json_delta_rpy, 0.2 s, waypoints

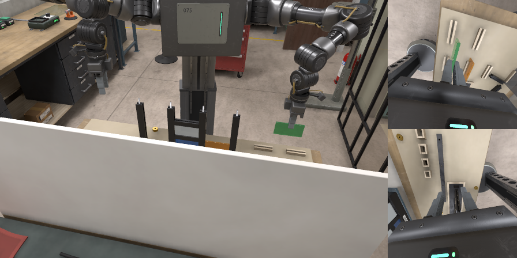R 410 -380 1185, 1 0 -100, -100 1 -1, 41. L 452 347 1035, 0 0 -100, 97 -24 0, 5. Base. Camera 1350 -84 1722, -79 3 -62, 3 100 1

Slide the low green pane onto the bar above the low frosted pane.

{"right": {"position": {"x": 0.1, "y": -0.1, "z": -0.4}}, "left": {"position": {"x": 1.1, "y": -52.4, "z": 31.9}, "rotation": {"roll": -0.2, "pitch": 0.2, "yaw": -0.1}, "grip": 0.00}}
